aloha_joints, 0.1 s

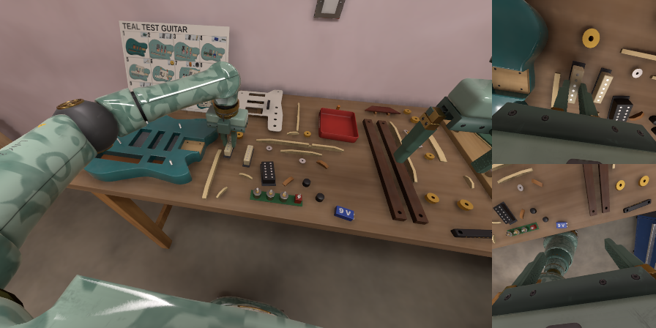R joints 115 61 -88 120 -117 125 -163, 393 -265 1120, 0 0 -100, 0 -100 0, 110. L joints 80 23 -79 73 109 -110 82, 565 141 914, 0 1 -100, -3 -100 -1, 18. Torso joints 332. Base. Head 10 52. Camera 143 13 1361, 61 11 -79, 17 -98 0
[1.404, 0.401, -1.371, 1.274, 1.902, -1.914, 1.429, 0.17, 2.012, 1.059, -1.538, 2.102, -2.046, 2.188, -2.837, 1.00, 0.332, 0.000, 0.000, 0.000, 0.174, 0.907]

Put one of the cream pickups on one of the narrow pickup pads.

[1.489, 0.480, -1.367, 1.349, 2.030, -2.007, 1.483, 0.00, 2.012, 1.057, -1.538, 2.103, -2.046, 2.188, -2.836, 1.00, 0.332, 0.000, 0.000, 0.000, 0.173, 0.908]
